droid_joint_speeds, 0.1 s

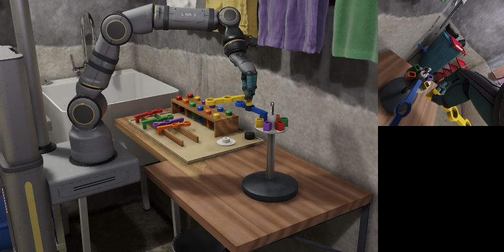R joints 32 18 3 77 -37 76 79, 417 -320 280, 0 0 -100, -21 -98 0, 7, tips 14 29 105, 18 49 106, 4 49 105. Torso joints 503. Base. Camera -320 -1281 632, 46 82 -34, 86 -51 -3

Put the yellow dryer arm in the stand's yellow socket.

[0.02, 0.60, -0.16, -0.82, 0.05, 0.50, 0.31, 1.00, 0.000, 0.000, 0.000, 0.000, 0.000, 0.000, 0.000, 0.000, 0.000, 0.000, 0.000, 0.000, 0.00]
